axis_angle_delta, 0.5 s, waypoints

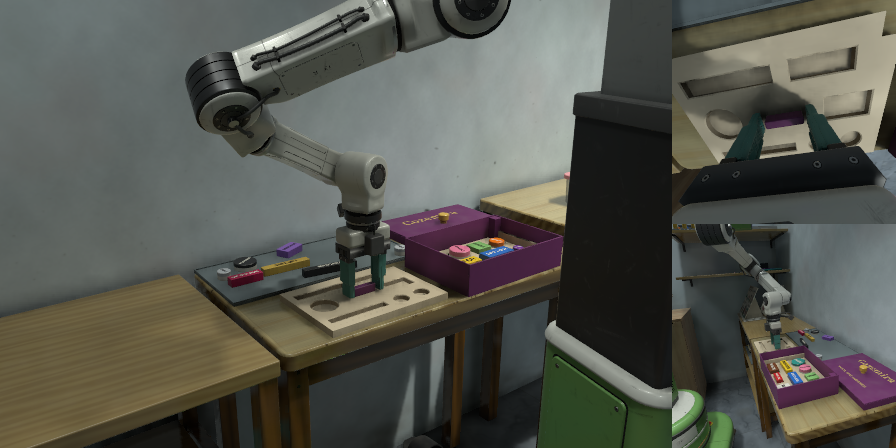R 527 76 30, 0 1 -100, 23 -97 -1, 59. Base. Camera -523 523 535, 89 -33 -31, -36 -93 -2

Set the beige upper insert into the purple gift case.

position: 0.0 0.0 0.0; rotation: 0.34 0.82 0.46 0.1; gripper: 4.0
base: 0.0 0.0 0.0
